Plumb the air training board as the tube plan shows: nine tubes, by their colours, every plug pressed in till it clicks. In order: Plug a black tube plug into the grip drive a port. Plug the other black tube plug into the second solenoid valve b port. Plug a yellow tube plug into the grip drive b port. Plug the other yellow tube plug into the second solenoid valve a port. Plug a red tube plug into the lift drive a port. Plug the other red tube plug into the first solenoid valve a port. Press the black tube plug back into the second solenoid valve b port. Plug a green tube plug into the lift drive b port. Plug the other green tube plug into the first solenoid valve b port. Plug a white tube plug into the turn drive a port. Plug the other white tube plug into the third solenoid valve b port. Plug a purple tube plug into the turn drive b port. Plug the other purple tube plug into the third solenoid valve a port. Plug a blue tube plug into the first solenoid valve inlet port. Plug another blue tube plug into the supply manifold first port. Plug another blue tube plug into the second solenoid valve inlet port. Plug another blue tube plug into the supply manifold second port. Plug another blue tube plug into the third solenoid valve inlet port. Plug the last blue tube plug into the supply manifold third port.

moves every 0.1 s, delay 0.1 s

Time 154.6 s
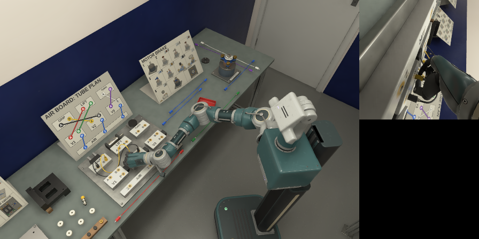C552 R437807431452550572417500445007t516530608i518559609m506545562r490543556l478542551e531771474

R508493488t501496499i499508499m500499508r500497505l500499504
R514485478t501500498m500500506r500498505l500499502e495496494
R516467476m500500505r500499505l500500502e492489495
R514451480r500501503e490483496
R511439485r500500502e488478496
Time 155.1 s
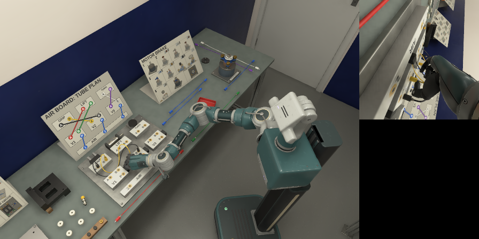C552 R441800424452550572417500444017t517524606i517569608m506544572r490540563l478540556e529770473

R509435487499501500500l500500502
R507433486497502500500r500500501
R505435483494504500500
R502440476487508500500l501500501
R500448471480512501500e481480464
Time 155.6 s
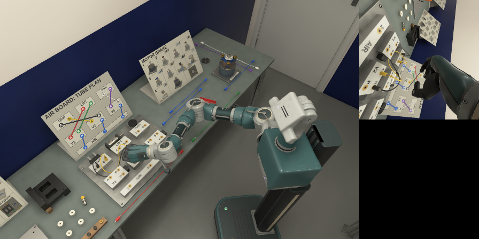C552 R445768417453553571416497447017t517524606i517570608m506543574r490540566l478540558e522758468

R497463469476515502500e484486462
R495476470474516502500l500499501e488492463
R494484471473516501500
R495485471473516502500
R495486471473516502500
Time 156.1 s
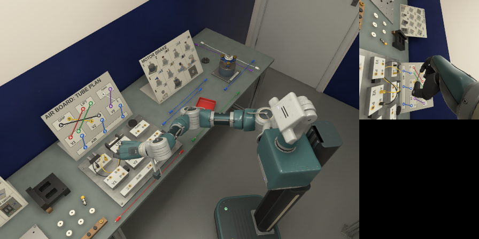C552 R444751401468579552405479475017t517524606i517570608m506543574r490540566l479539560e515752450

R495487472473516502500
R495487472473516502500
R495488472474516502500
R495488472474516502500
R496488473473516502500
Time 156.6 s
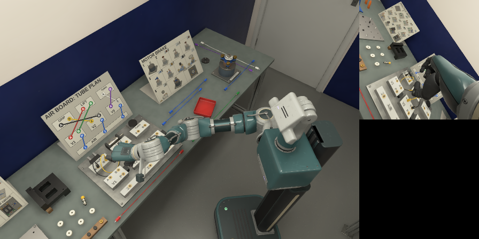C552 R441745385476596516405474516017t517524606i517570608m506543574r490540566l479539560e513750432

R496488473473516502500
R496489473474516501500e502493476
R497490473475515501500e501490484
R497490475476514502500e500489491
R498492481481512502500e499489495
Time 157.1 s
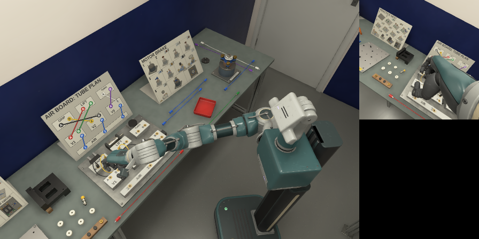C552 R438739370474594477415489552017t517524606i517570608m506543574r490540566l479539560e514747420

R499494486486509501500e499490498
R500497492492504501500e499495500
hold
R502500499500500500500
hold
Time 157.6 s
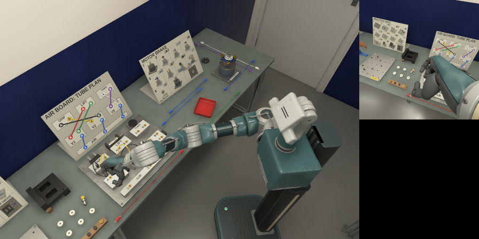C552 R436736363468586461423500563017t517524606i517570608m506543574r490540566l479539560e514744419

B500501500
B498509502
R501499499 B496521505
B494529508
B495527507
